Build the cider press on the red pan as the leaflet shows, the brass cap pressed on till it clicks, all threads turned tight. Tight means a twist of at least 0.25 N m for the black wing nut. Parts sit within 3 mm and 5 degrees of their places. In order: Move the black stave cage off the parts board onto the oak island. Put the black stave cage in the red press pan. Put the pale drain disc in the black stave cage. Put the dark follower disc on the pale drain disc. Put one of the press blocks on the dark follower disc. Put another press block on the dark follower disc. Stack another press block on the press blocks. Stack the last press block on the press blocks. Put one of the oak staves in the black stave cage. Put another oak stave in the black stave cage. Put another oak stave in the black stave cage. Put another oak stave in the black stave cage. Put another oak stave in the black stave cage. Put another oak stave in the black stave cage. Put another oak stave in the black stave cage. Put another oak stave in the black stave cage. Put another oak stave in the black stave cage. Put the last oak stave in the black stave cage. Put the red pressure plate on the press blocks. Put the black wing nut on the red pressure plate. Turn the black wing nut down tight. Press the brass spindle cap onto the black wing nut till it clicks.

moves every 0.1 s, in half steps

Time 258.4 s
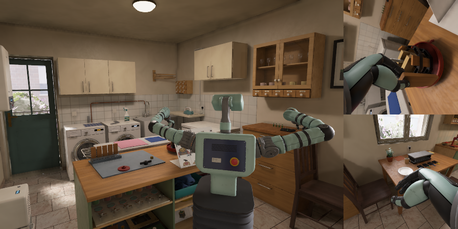C507 R737575623523573564594500467015t513525604i518554606m503554605e708562527 L496591717477593528422500438007t513471605i518452606m504451605e466568623

L498498498 B536473513
B530477510
B524482508
B517487506
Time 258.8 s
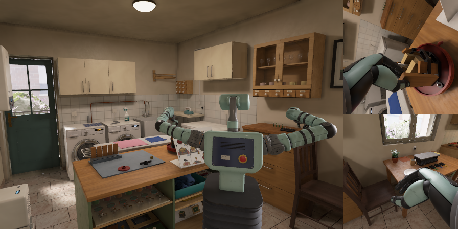C507 R747575637521573565595500470015t513525604i518554606m503554605e722561541 L504591724477593527424500435007t513471605i518452606m504451605e477568629

B510492504
Lt503486495
hold
hold
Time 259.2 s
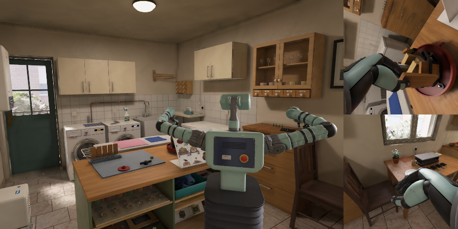C507 R748575638521573565596500470015t513525604i518554606m503554605e724561544 L504590724477593527424500435007t513471605i518452606m504451605e479568630

R498498498
hold
hold
hold
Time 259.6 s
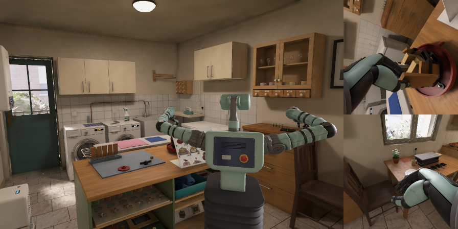C507 R748575639520573565596500470015t513525604i518554606m503554605e725562545 L505591725477593527424500435007t513471605i518452606m504451605e480568631

hold
hold
hold
L500480512
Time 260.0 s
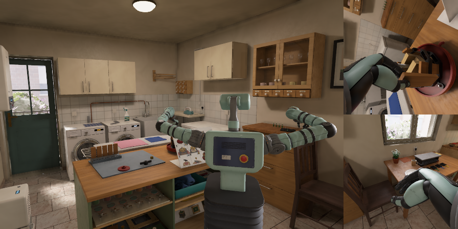C507 R748575638521573565596500470015t513525604i518554606m503554605e725562545 L504590725477593527424500435007t513471605i518452606m504451605e480568631

L501458528500498500500
L499444538502496498500
L499444544
L500486534502498500500
